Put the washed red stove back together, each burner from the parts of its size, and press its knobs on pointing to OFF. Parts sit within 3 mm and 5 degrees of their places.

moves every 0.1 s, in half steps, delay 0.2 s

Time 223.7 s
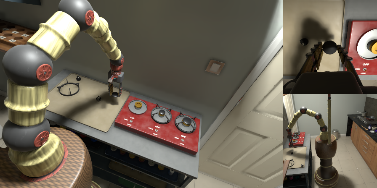C543 R487697457500600500596501473048e457550392

R603476459499504498500
R601480460499504498500
R594486464
R582492468
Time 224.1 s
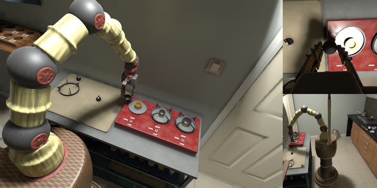C543 R508692449500600500595500470048e467549386

R554504479
R525514487
R504512496
hold
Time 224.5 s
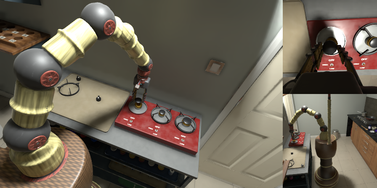C543 R525691443499600500595501469048e475551383

hold
hold
hold
hold
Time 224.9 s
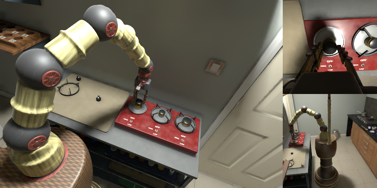C543 R526693443500600500595500469048e476552384

R496496500
R494496501
hold
hold
